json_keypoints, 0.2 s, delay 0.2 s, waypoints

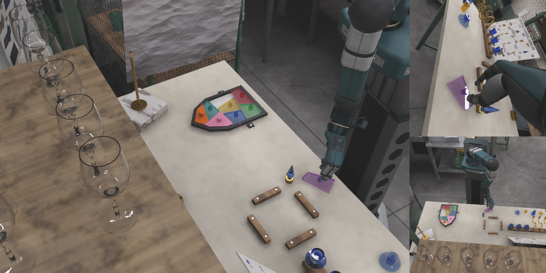R 334 234 61, 23 -13 -96, 51 86 0, 16, tips 16 25 125, 15 69 125, 6 43 74. Camera 989 911 1151, -24 -64 -73, -93 37 -1
{"arm": {"points": [307.1, 249.5, 176.7, 325.1, 217.9, 60.9, 343.5, 249.2, 60.9], "thumb": [15.7, 24.8, 124.5], "index": [15.3, 69.1, 125.3], "middle": [6.3, 43.1, 73.7]}}

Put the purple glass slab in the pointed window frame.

{"arm": {"points": [278.5, 248.6, 148.8, 329.4, 216.1, 43.5, 338.8, 250.6, 43.5], "thumb": [15.6, 24.4, 124.5], "index": [15.3, 68.5, 125.3], "middle": [6.2, 42.8, 73.6]}}
